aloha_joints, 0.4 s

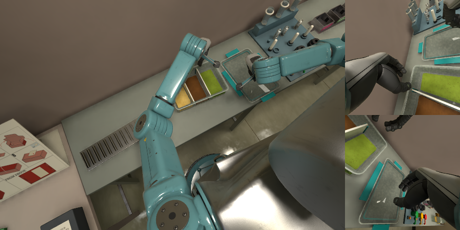R joints 64 43 -83 130 27 -115 85, 395 -228 91, -13 -32 -94, 96 -28 -4, 30, tips 15 24 124, 21 69 125, 5 69 125. L joints 58 1 -55 76 34 -69 11, 546 -74 90, 0 0 -100, -72 69 0, 29, tips 15 -25 124, 21 -69 125, 4 -69 125. Torso joints 311. Base. Camera 134 204 786, 32 -9 -94, -40 -91 -5
[1.004, 0.017, -0.952, 1.325, 0.599, -1.212, 0.198, 0.30, 0.015, -0.025, 0.124, 0.021, -0.069, 0.125, 0.004, -0.069, 0.125, 1.114, 0.747, -1.448, 2.273, 0.473, -2.011, 1.489, 0.31, 0.015, 0.024, 0.124, 0.021, 0.069, 0.125, 0.005, 0.069, 0.125, 0.311, 0.000, 0.000, 0.000]

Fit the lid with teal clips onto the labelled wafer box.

[1.001, 0.015, -0.954, 1.319, 0.592, -1.202, 0.198, 0.31, 0.015, -0.024, 0.124, 0.021, -0.069, 0.125, 0.005, -0.069, 0.125, 1.333, 0.780, -1.728, 2.285, 0.604, -2.012, 1.892, 0.31, 0.015, 0.024, 0.124, 0.021, 0.069, 0.125, 0.004, 0.069, 0.125, 0.311, 0.000, 0.000, 0.000]
